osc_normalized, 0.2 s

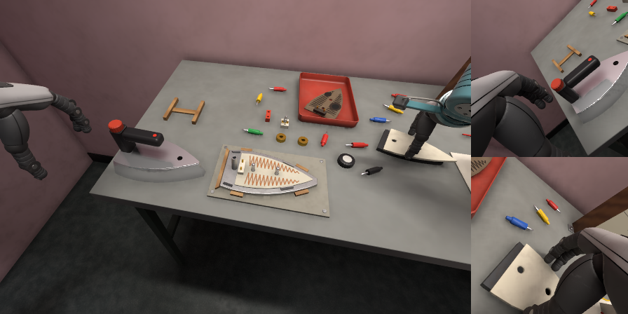R 519 -450 830, -5 -6 -100, 74 -68 0, 65, tips 15 6 124, 24 87 125, 7 84 125. L 479 245 938, 0 0 -100, -96 29 0, 84, tips 15 3 124, 24 -96 125, 7 -97 125. Base. Camera 214 -8 1202, 63 -7 -77, -10 -99 0

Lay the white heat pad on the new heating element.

[0.000, 0.000, 0.000, 0.000, 0.000, 0.000, -0.11, 0.000, 0.009, 0.000, 0.000, -0.007, 0.000, 0.000, -0.015, 0.001, 0.000, 0.000, 0.000, 0.000, 0.000, 0.000, -0.75, 0.000, 0.000, 0.000, 0.000, 0.000, 0.000, 0.000, 0.000, 0.000, 0.000, 0.000, 0.000]
